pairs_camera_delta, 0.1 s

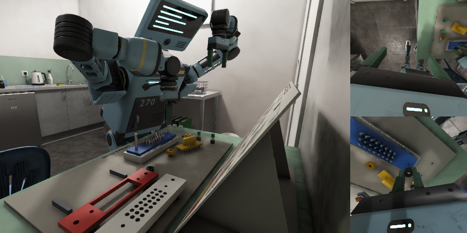R -27 15 741, -1 97 23, -25 -22 94, 21. L 204 -250 906, -2 97 23, -71 15 -69, 110. Base. Camera 282, 2 -97 -23

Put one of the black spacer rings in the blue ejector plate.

R: position x=-1 y=+3 z=+4 rotation rx=+0.0 ry=+0.0 rz=+0.0 grip=-21 | L: position x=+0 y=+0 z=+0 | base forward=+0 left=+0 turn_left=+0.0
